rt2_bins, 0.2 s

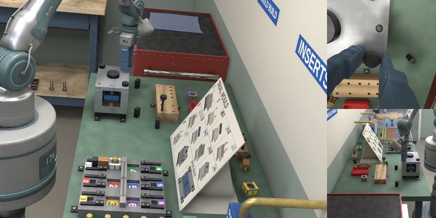R 291 528 157, 0 2 -100, 4 100 2, 32. Base. Camera 658 -1260 967, -10 87 -48, 98 17 11

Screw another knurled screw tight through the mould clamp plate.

0 124 127 128 130 128 214 165 128 128 128
